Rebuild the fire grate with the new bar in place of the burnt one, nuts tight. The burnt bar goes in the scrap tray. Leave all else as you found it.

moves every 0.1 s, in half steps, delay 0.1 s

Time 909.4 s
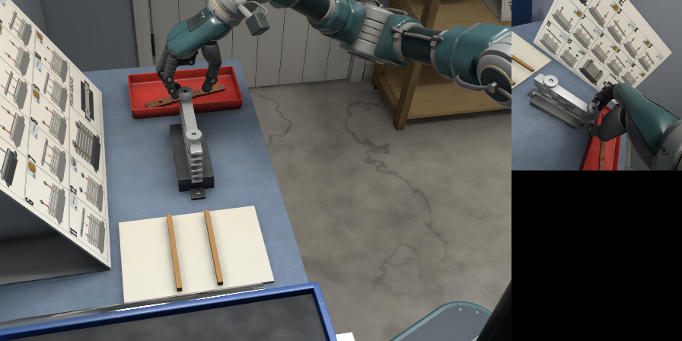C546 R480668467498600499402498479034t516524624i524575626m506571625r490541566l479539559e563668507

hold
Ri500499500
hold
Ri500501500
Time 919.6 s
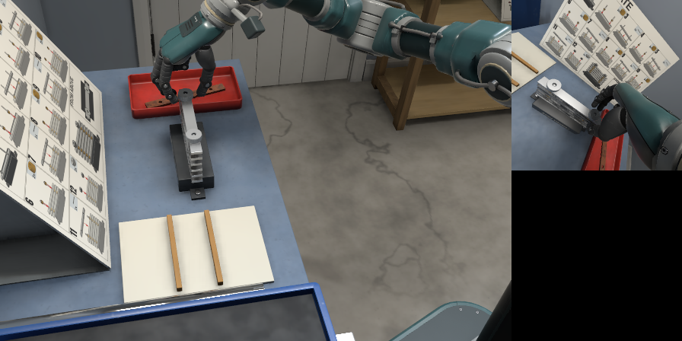C546 R478669460500600500409500459032t515523625i523571625m506570625r490541566l479539559e560663507

R501498498499392502500m500501500
R500496500498414503500
R502496501499456502500
R504498501500486500500
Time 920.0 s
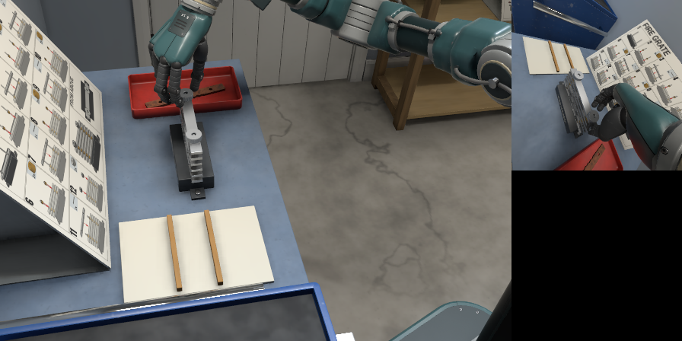C546 R477668461499600499446499416032t515523625i523571625m506571625r490541566l479539559e556658506

hold
Rt500505500i500496500m500496500
hold
Rt500505500i500496500m500496500
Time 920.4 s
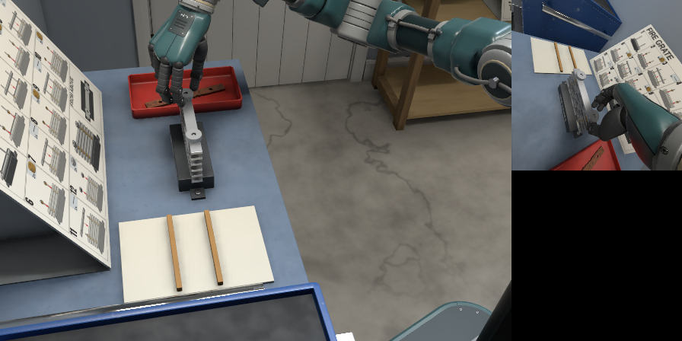C546 R478668461499600499447499415026t515527625i523568625m506568625r490541566l479539559e556658506

Rt500505500i500496500m500496500
Rt500500499i500496500m500496500
Rt500500499i500496500m500496500
Ri500496500m500496500
Ri501500500m500501500
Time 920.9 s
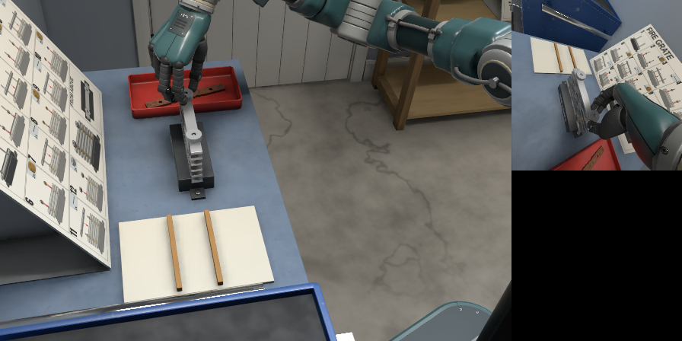C546 R477668460499600499447499415021t515527624i524563625m506563625r490541566l479539559e556658506

Rt501513497i499495498m500496498r500500499l500500499
R503498500t503525492i498490496m499490495r500500497l500500497
Rt504533487i497485494m499485493l501500497
Rr500500497
Ri498485495m499486494r500500497l501501497
